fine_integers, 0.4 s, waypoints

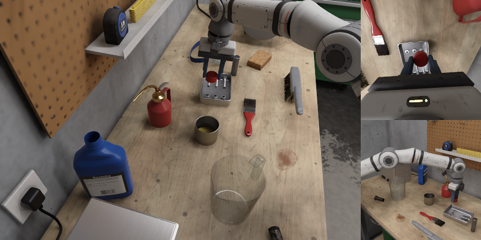R 628 -476 1009, 6 4 -100, 99 14 6, 38. Camera 513 263 1546, 20 -67 -72, -96 -30 0
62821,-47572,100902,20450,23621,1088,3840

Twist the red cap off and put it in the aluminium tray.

62435,-51342,99138,20293,23655,1048,2845
